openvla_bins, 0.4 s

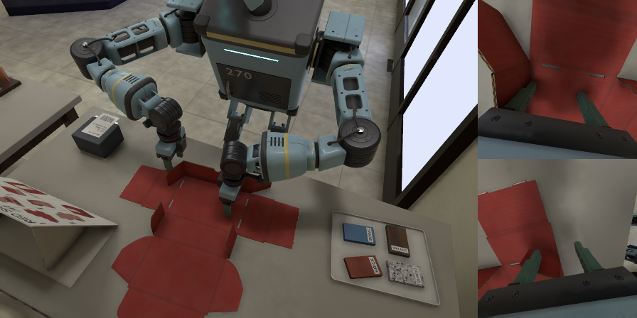R -214 10 937, -5 65 75, 29 -71 64, 65. L -21 135 893, -4 65 75, -33 70 -63, 80. Base. Camera 778, 4 -65 -76

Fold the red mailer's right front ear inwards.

163 142 118 129 128 128 59 128 128 128 128 128 128 186 128 128 128
